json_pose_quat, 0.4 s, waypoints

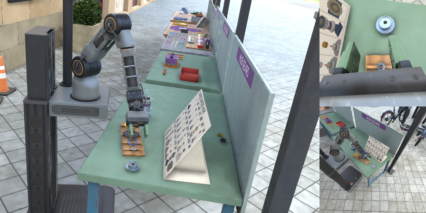R 330 -373 963, 12 -79 -61, -99 -16 1, 55. Base. Camera 227 -1645 1617, 13 92 -37, 99 -10 11
{"arm": {"position": [0.330, -0.373, 0.963], "rotation": [0.291, 0.683, -0.580, 0.335], "gripper": 0.055}, "base": [0.000, 0.000, 0.000]}

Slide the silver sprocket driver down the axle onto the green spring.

{"arm": {"position": [0.309, -0.472, 0.914], "rotation": [0.293, 0.679, -0.585, 0.332]}}
